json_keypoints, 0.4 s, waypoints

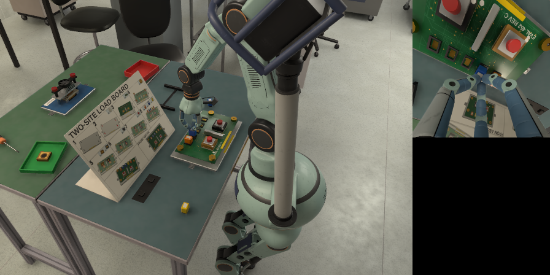R 281 -141 92, 0 0 -100, 18 98 0, 4, tips 0 -10 147, 9 5 147, -9 6 147. Base. Camera 11 847 987, 15 -71 -68, -98 -22 1
{"arm": {"points": [280.8, -141.2, 212.3, 279.0, -152.9, 92.2, 283.3, -128.8, 92.3], "thumb": [0.0, -10.0, 146.8], "index": [8.6, 5.0, 147.2], "middle": [-9.2, 5.5, 147.2]}, "base": [0.0, 0.0, 0.000]}

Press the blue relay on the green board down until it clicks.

{"arm": {"points": [280.9, -142.2, 208.2, 279.6, -151.7, 88.1, 283.1, -132.0, 88.2], "thumb": [0.0, -3.1, 144.3], "index": [0.0, 0.1, 143.8], "middle": [-0.9, 0.5, 143.6]}, "base": [0.1, 0.1, 0.000]}
